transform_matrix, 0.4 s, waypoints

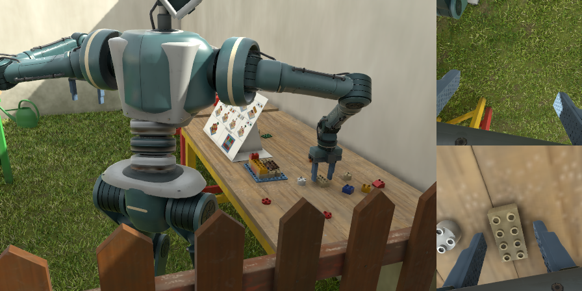R 416 -436 27, 1 1 -100, 59 -81 -1, 56. L 199 431 283, 0 0 -100, -1 100 0, 110. Base. Camera -900 -515 653, 87 33 -37, 36 -93 2
right matrix: 0.806 0.592 0.006 0.416 0.591 -0.806 0.014 -0.436 0.013 -0.008 -1.000 0.027; gripper: 0.056
left matrix: -1.000 -0.008 -0.002 0.199 -0.008 1.000 0.003 0.431 0.002 0.003 -1.000 0.283; gripper: 0.110
base: 0.000 0.000 0.000

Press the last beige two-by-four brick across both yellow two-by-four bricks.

right matrix: 0.802 0.598 0.007 0.416 0.597 -0.802 0.013 -0.435 0.014 -0.006 -1.000 0.020
left matrix: -1.000 -0.008 -0.003 0.199 -0.008 1.000 0.003 0.432 0.003 0.003 -1.000 0.283
